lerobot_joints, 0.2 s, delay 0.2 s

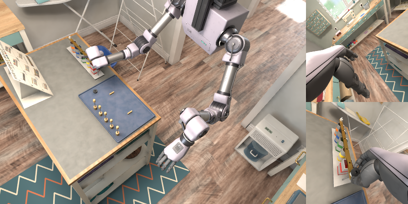R joints 38 4 55 -30 -111 113, 538 -411 134, 0 0 -100, -55 -84 -1, 26, tips 15 27 124, 22 68 125, 5 67 125, -12 43 56, -28 40 51. L joints 32 28 98 28 -92 4, 592 425 292, 0 0 -100, -100 0 0, 96, tips 15 12 123, 26 -105 124, 5 -106 125, -16 -106 122, -40 -102 103. Torso joints 784. Base. Camera 958 645 1292, -40 -42 -82, -80 59 9
{"right_j1.pos": 38.2, "right_j2.pos": 4.3, "right_j3.pos": 55.4, "right_j4.pos": -30.0, "right_j5.pos": -110.8, "right_j6.pos": 113.5, "right_grip.pos": 27, "right_thumb_x.pos": 14.9, "right_thumb_y.pos": 27.0, "right_thumb_z.pos": 124.1, "right_index_x.pos": 22.4, "right_index_y.pos": 68.0, "right_index_z.pos": 124.8, "right_middle_x.pos": 5.0, "right_middle_y.pos": 67.5, "right_middle_z.pos": 125.1, "right_ring_x.pos": -11.8, "right_ring_y.pos": 42.8, "right_ring_z.pos": 55.6, "right_little_x.pos": -27.8, "right_little_y.pos": 40.2, "right_little_z.pos": 50.5, "left_j1.pos": 31.8, "left_j2.pos": 27.7, "left_j3.pos": 97.7, "left_j4.pos": 27.5, "left_j5.pos": -91.5, "left_j6.pos": 3.5, "left_grip.pos": 100, "left_thumb_x.pos": 15.0, "left_thumb_y.pos": 12.0, "left_thumb_z.pos": 123.1, "left_index_x.pos": 25.9, "left_index_y.pos": -105.4, "left_index_z.pos": 124.4, "left_middle_x.pos": 5.0, "left_middle_y.pos": -106.2, "left_middle_z.pos": 125.3, "left_ring_x.pos": -16.1, "left_ring_y.pos": -106.3, "left_ring_z.pos": 121.7, "left_little_x.pos": -39.7, "left_little_y.pos": -102.0, "left_little_z.pos": 103.2, "t1.pos": 784.2, "forward.pos": 0.0, "left.pos": 0.0, "turn_left.pos": 0.0}

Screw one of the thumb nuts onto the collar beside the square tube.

{"right_j1.pos": 27.6, "right_j2.pos": 4.1, "right_j3.pos": 72.7, "right_j4.pos": -33.6, "right_j5.pos": -99.3, "right_j6.pos": 85.5, "right_grip.pos": 33, "right_thumb_x.pos": 14.8, "right_thumb_y.pos": 23.5, "right_thumb_z.pos": 124.2, "right_index_x.pos": 22.4, "right_index_y.pos": 71.2, "right_index_z.pos": 124.9, "right_middle_x.pos": 5.0, "right_middle_y.pos": 70.5, "right_middle_z.pos": 125.1, "right_ring_x.pos": -11.7, "right_ring_y.pos": 42.8, "right_ring_z.pos": 55.5, "right_little_x.pos": -27.6, "right_little_y.pos": 40.3, "right_little_z.pos": 50.5, "left_j1.pos": 31.8, "left_j2.pos": 27.7, "left_j3.pos": 97.7, "left_j4.pos": 27.5, "left_j5.pos": -91.6, "left_j6.pos": 3.6, "left_grip.pos": 100, "left_thumb_x.pos": 15.0, "left_thumb_y.pos": 12.0, "left_thumb_z.pos": 123.1, "left_index_x.pos": 25.9, "left_index_y.pos": -105.4, "left_index_z.pos": 124.4, "left_middle_x.pos": 5.0, "left_middle_y.pos": -106.2, "left_middle_z.pos": 125.3, "left_ring_x.pos": -16.1, "left_ring_y.pos": -106.3, "left_ring_z.pos": 121.7, "left_little_x.pos": -39.7, "left_little_y.pos": -102.0, "left_little_z.pos": 103.2, "t1.pos": 784.2, "forward.pos": 0.0, "left.pos": 0.0, "turn_left.pos": 0.0}
